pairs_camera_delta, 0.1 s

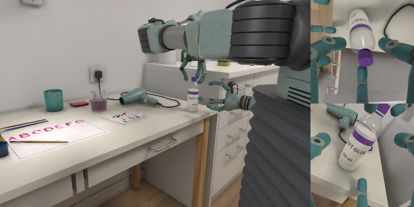R 234 -32 979, -78 -18 60, 63 -20 75, 101, tips 0 -59 147, 51 30 146, -51 29 146. L 177 -115 988, -1 87 48, -100 -1 -1, 54, tips 0 35 146, 30 -18 147, -30 -17 146. Camera 309, 1 -96 -27

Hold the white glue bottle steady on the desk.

R: grip=+1 thumb thumb_x=+0 thumb_y=+0 thumb_z=+0 index index_x=+0 index_y=+0 index_z=+0 middle middle_x=+0 middle_y=+1 middle_z=+0 | L: position x=+1 y=-1 z=+1 rotation rx=-1.4 ry=+0.1 rz=-0.3 grip=-1 thumb thumb_x=+0 thumb_y=-1 thumb_z=+0 index index_x=+1 index_y=+0 index_z=+0 middle middle_x=+0 middle_y=-1 middle_z=+0
